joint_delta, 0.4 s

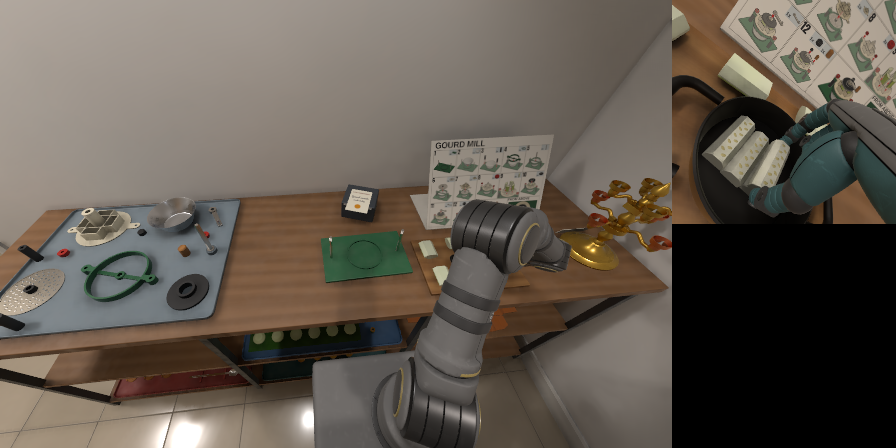R joints 22 38 -42 104 83 46 -99, 396 -351 43, 2 1 -100, 97 -25 2, 31, tips 13 9 104, 13 67 105, 5 38 53. Torso joints 490. Base. Head -6 47. Camera 19 150 662, 68 -7 -73, -10 -99 0

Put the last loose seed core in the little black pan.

R509513512501520494480485t501512499i501489499m500500500 B500500500 E499500
